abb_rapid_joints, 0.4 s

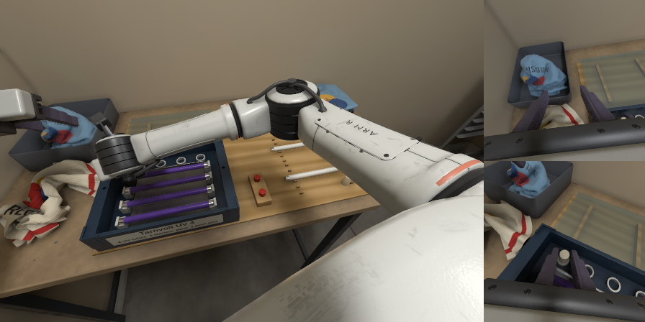R joints 83 5 -97 82 -141 72 84, 620 53 859, 70 7 -71, 9 -100 0, 28. L joints 61 22 -30 82 -143 82 13, 712 190 985, 68 -18 -71, -25 -97 0, 70. Torso joints 304. Base. Head -28 47. Camera 140 -37 1273, 60 -32 -73, -47 -88 0
T_ROB_R: MoveAbsJ [83.4,5.2,-97.5,82.5,-140.9,71.6,84.1], vmax, fine, tool0;
T_ROB_R: g_MoveTo 27.8;
T_ROB_L: MoveAbsJ [60.9,22.2,-30.2,81.7,-143.3,82.4,12.7], vmax, fine, tool0;
T_ROB_L: g_MoveTo 70.0;
Set_torso [304.2];
Set_base [0.0,0.0,0.0];
Set_head [-27.9,46.9];

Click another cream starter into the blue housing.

T_ROB_R: MoveAbsJ [86.5,6.1,-96.0,84.5,-137.8,73.6,82.9], vmax, fine, tool0;
T_ROB_L: MoveAbsJ [61.0,22.2,-30.2,81.8,-143.2,82.6,12.8], vmax, fine, tool0;
Set_torso [302.9];
Set_head [-27.8,46.9];
